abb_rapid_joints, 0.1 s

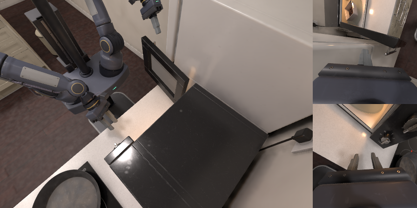R joints -17 13 10 130 96 -31 -131, 441 -106 1033, 65 6 -76, 53 -75 40, 38. L joints 13 -35 -10 114 9 60 56, 308 336 1218, 69 -22 -70, -72 -7 -69, 0. Torso joints 531. Camera 759 -128 1699, -33 32 -89, 71 70 -1
T_ROB_R: MoveAbsJ [-17.4,12.5,10.2,129.7,96.3,-30.9,-130.5], vmax, fine, tool0;
T_ROB_R: g_MoveTo 37.8;
T_ROB_L: MoveAbsJ [12.8,-35.0,-9.9,113.5,9.3,60.2,56.4], vmax, fine, tool0;
T_ROB_L: g_MoveTo 0.0;
Set_torso [531.2];

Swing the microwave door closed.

T_ROB_R: MoveAbsJ [-15.4,9.0,10.1,131.3,104.9,-31.4,-141.9], vmax, fine, tool0;
T_ROB_L: MoveAbsJ [11.1,-31.7,-12.1,113.4,4.5,59.8,48.3], vmax, fine, tool0;
T_ROB_L: g_MoveTo 0.5;
